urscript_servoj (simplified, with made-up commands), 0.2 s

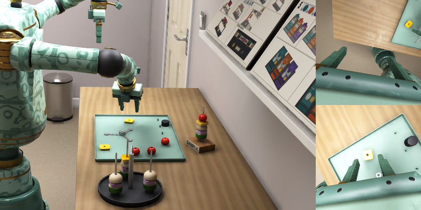R joints 94 10 -108 90 -112 52 -1, 470 88 75, 14 43 -89, 95 -30 0, 50. L joints 108 75 -75 124 163 -142 108, 348 342 302, 0 0 -100, 0 -100 0, 110. Torso joints 355. Base. Camera 312 -1795 771, 13 93 -34, 99 -12 5
right: servoj([1.6409, 0.1688, -1.8929, 1.5761, -1.9571, 0.9083, -0.0250])
right: rq_move(139)
left: servoj([1.8901, 1.3126, -1.3158, 2.1603, 2.8527, -2.4776, 1.8784])
left: rq_move(0)
set_torso([0.355])
set_base([0.000, 0.000, 0.0000])

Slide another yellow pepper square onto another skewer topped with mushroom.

right: servoj([1.5961, 0.1152, -1.8885, 1.4774, -1.9144, 0.8864, -0.1199])
left: servoj([1.8902, 1.3115, -1.3157, 2.1605, 2.8531, -2.4765, 1.8793])
set_base([0.000, 0.000, -0.0003])
